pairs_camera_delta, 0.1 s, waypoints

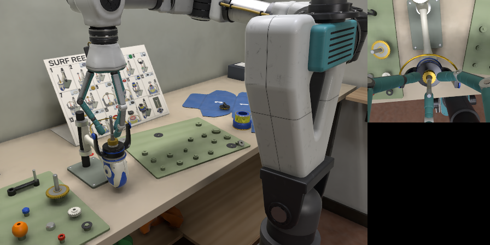R -171 16 770, -1 92 39, 98 -6 17, 30, tips 0 -21 200, 19 11 199, -19 11 200. Camera 486, 1 -92 -39

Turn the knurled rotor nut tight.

position x=+1 y=-25 z=-10 rotation rx=+0.2 ry=-0.7 rz=-0.4 grip=-1 thumb thumb_x=+0 thumb_y=+0 thumb_z=+0 index index_x=+1 index_y=-1 index_z=+0 middle middle_x=+0 middle_y=+0 middle_z=+0
